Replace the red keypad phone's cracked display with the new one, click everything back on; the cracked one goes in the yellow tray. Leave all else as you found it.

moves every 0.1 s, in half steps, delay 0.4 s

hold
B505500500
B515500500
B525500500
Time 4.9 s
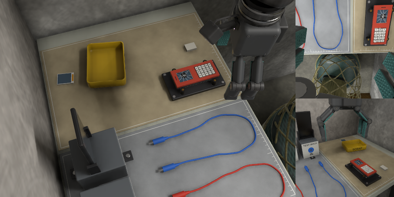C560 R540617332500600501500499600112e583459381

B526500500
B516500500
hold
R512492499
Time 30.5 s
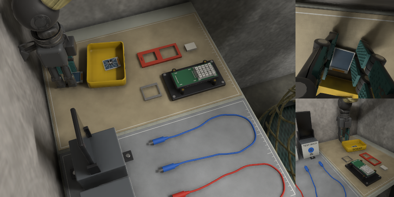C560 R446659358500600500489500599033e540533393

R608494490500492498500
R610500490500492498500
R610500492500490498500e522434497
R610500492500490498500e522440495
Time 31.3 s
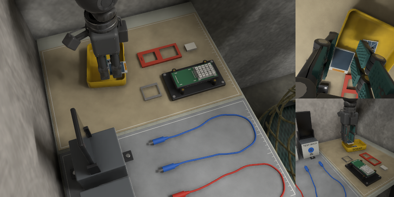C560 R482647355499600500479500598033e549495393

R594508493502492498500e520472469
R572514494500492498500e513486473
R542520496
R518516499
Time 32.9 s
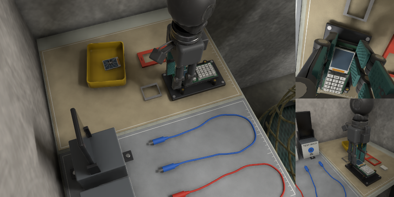C560 R519654353500600500469500595033e555485382

hold
hold
R500498500
R500484500
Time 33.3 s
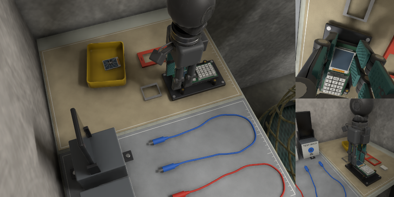C560 R519654353500600500469500595039e555485381

R496472498
R480468493
R459476488500500500511
R435488481
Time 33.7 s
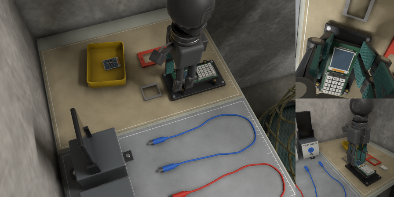C560 R519654353500600500469500595045e555484382

R425500478
R439516481
R463530488
R486534495
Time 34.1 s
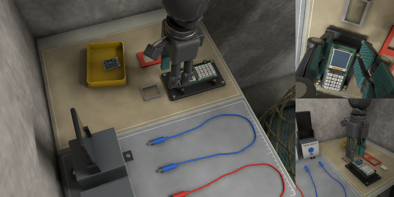C560 R513648351500600500469500595055e555484385

R496526498
R500514500
hold
hold
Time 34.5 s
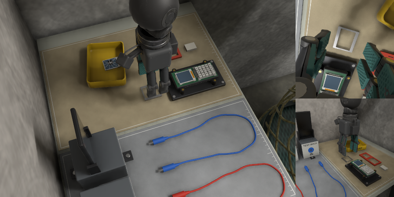C560 R502652348501600500469500595056e551493385

hold
R500508500
R500516500500502500500
R500524500
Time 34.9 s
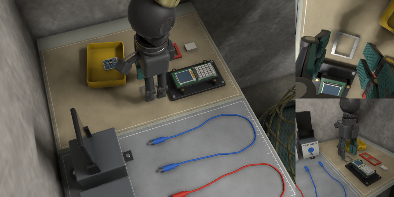C560 R502655348500600500469500595056e551494384

R500528500
R502524500
R502516500
R500506500
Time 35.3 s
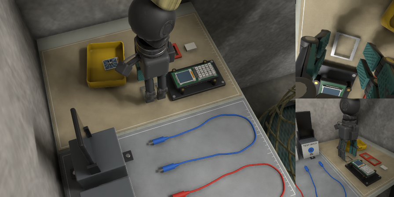C560 R501658348500600500470500595056e550496384

hold
hold
R500500500500500500476
hold
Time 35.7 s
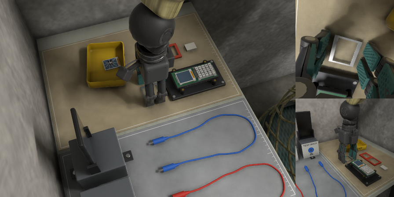C560 R502662348500600500470500595056e549499383

hold
hold
R500500498
R502488498
